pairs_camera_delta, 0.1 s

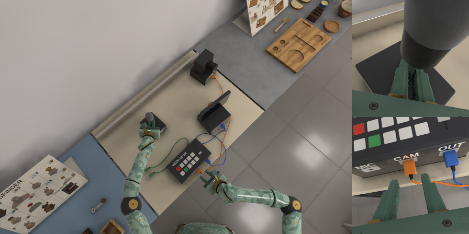R 157 318 1156, -42 -16 90, 71 -66 22, 33. L -139 29 1261, 6 -60 80, 100 2 -5, 8. Base. Camera 2129, -4 -34 -94

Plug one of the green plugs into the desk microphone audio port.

R: position x=+0 y=+0 z=+0 rotation rx=+0.0 ry=+0.0 rz=+0.0 | L: position x=-1 y=+2 z=-5 rotation rx=+0.5 ry=+0.3 rz=-0.2 grip=+27 | base forward=+0 left=+0 turn_left=+0.0
